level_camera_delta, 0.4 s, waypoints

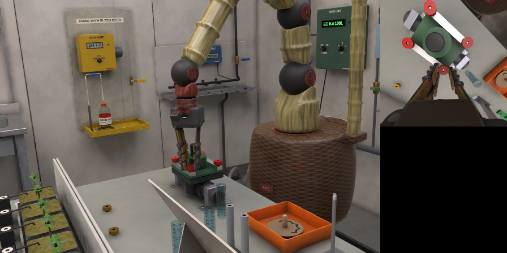R -18 378 1129, 1 100 1, 93 -1 -37, 25. Camera 513, -1 23 97, 100 5 0

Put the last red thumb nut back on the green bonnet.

R500502501500542501515
